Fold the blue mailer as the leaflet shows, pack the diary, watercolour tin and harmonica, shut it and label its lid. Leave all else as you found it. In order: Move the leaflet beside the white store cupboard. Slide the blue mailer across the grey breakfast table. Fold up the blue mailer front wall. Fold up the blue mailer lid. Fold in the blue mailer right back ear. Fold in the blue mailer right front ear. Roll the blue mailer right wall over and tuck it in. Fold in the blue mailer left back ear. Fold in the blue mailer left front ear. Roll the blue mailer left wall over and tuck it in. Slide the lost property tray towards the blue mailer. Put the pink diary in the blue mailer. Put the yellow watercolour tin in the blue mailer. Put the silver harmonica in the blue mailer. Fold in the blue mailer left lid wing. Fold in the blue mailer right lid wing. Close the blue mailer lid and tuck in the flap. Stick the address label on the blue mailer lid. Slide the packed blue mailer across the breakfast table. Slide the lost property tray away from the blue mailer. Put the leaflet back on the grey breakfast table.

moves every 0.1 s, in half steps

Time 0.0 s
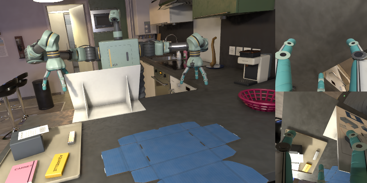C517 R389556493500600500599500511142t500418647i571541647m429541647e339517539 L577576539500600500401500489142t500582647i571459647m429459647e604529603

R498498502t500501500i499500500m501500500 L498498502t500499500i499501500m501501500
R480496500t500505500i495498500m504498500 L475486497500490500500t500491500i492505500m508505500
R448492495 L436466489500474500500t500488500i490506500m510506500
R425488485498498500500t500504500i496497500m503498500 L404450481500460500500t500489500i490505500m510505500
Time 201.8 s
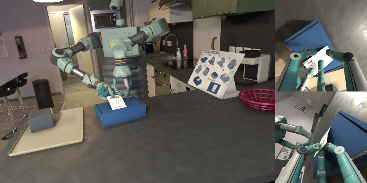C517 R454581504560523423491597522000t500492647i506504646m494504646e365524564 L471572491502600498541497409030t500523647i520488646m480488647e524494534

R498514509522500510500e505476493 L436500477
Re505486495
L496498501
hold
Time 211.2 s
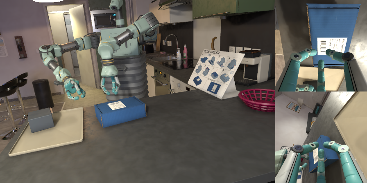C517 R411572497559533426487594532015t500484647i514508646m487508647e337518588 L455573505502600497581497441030t500523647i520488647m480489647e513486535

hold
R503498544508482511500t500494500i505503500m494503500 L495500526498496502500t500505500i505498500m495497500
R501502585517466521500t500486500i512507500m487507500 L485502548498490502500t500514500i512494500m488493500
R489504615523456530500t500479500i519511500m480511500 L479504566498488500500t500521500i518490500m482489500
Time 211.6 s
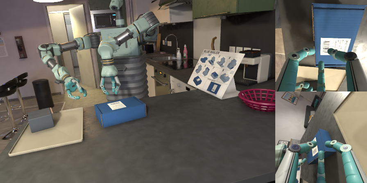C517 R411573505565542436476591535033t500474647i521512646m479512646e334516591 L453573510501600497583497444047t500532647i527485647m473485647e513485535

R480508621523458532500t500475500i523513500m477513500 L477504568498486500500t500525500i522487500m478487500
R465514616523462534500t500474500i524514500m476514500 L477504568498486500500t500524499i522487499m478487499
R455518609522466536500t500474500i524514500m476514500 L479504566498486500500
R444522604522470538500t500476500i524514500m476514500 L479506566498488500500t500508500
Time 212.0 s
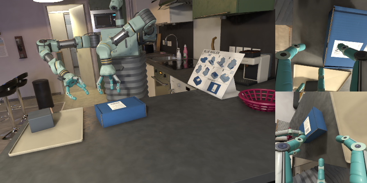C517 R404576526566563458450578538100t500441647i550529647m450529647e328508600 L449574521502600495587496451100t500559646i550471647m450471647e509481537

R436524597522472538500t500479500i521512500m479512500 L481508565498488500500t500502500
R427526593522476538500t500486500e482476543 L479510566498488502500e461484510
R423526590522480538500t500490499m494504499e481496545 L479510566498486502500
R418526585520486539500e480504549 L479512566498486500500
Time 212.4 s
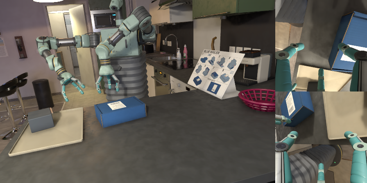C517 R391582543554581476428558538138t500422647i567539647m433539647e324503609 L445577533501600494591496458103t500560646i552470646m448470646e503477539

R415524581520488537500t500499500e482508549 L479514566498486500500
R414524577520492537500t500501500e486504542 L479518564498488500500
R414522575522494536500e488508539 L482518559500488502500
R411518574522496538500e489504537 L490510541
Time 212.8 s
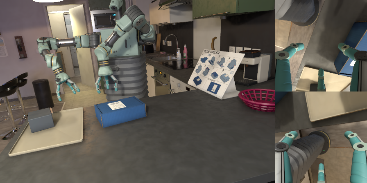C517 R374587557535593489416536540139t500423647i567539647m433539647e321504618 L441580544501600494594496466103t500560646i552470646m448470646e494476541

R409514574522498538500e490508539 L496504521500496500500
R410512576522500536500
R410508576522504536500
R410504576522506536500e493506536
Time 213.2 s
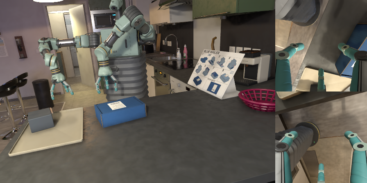C517 R356589571513599502411511544139t500423647i567539647m433539647e319505627 L440581545502600493594496466103t500560646i552470646m448470646e492475542

R417498572522508536500e493506536
R444498553516506525500e497502523
Re499500504
hold
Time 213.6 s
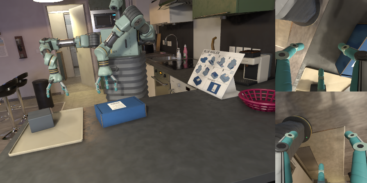C517 R346590579500600510412495547139t500423647i567539647m433539647e318506633 L440580545502600493594496466103t500560646i552470646m448470646e492475542

hold
hold
hold
hold
R501498504
